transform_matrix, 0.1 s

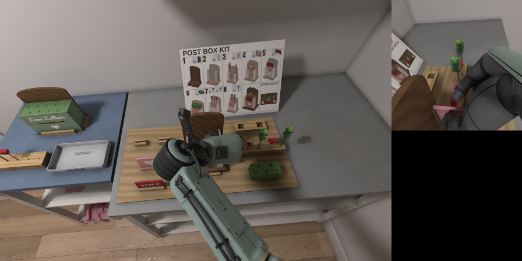R 595 -9 972, 63 -17 -76, -34 -94 -7, 14, tips 19 33 149, 21 80 150, 8 53 88, -13 48 80. Base. Camera 283 143 1506, 56 -12 -82, -28 -96 -5
matrix: 0.697 -0.337 0.633 0.595 -0.300 -0.939 -0.169 -0.009 0.651 -0.072 -0.756 0.972; gripper: 0.014; thumb: 0.019 0.033 0.149; index: 0.021 0.080 0.150; middle: 0.008 0.053 0.088; ring: -0.013 0.048 0.080
base: 0.000 0.000 0.000

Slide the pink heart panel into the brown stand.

matrix: 0.697 -0.337 0.633 0.595 -0.300 -0.939 -0.169 -0.009 0.651 -0.072 -0.756 0.977; gripper: 0.012; thumb: 0.019 0.034 0.148; index: 0.021 0.078 0.150; middle: 0.008 0.053 0.089; ring: -0.013 0.049 0.079
